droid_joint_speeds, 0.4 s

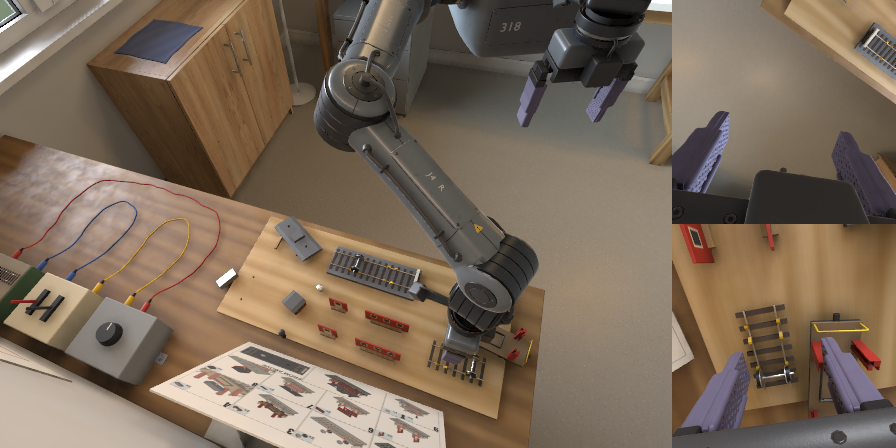R joints 87 26 -111 72 -69 6 69, 561 -202 885, -3 1 -100, -93 37 3, 64. L joints 141 4 -104 113 -57 42 -154, 317 -55 1202, 0 0 -100, 0 -100 0, 94. Torso joints 619. Base. Camera 773 -367 1611, -56 -7 -83, 1 100 -9

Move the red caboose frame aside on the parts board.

[-0.11, -0.42, -0.04, -0.63, 0.04, 0.15, -0.15, 0.32, 0.00, 0.01, 0.01, 0.01, 0.00, 0.00, 0.01, 0.00, -0.002, 0.000, 0.000, 0.000]
